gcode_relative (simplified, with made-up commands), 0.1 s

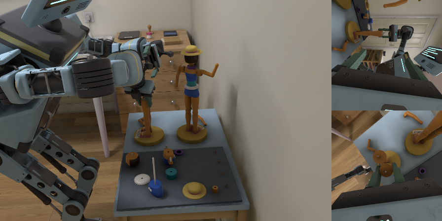R 443 -4 182, 13 40 -91, 95 -32 -1, 31. L 442 271 243, -12 -99 -6, -22 -4 97, 110. Base. Camera 595 -1066 741, -6 87 -49, 100 4 -5

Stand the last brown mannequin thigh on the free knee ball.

T1 G91 G1 X0.0 Y0.0 Z0.0 A0.0 B0.0 C0.0 S38.3
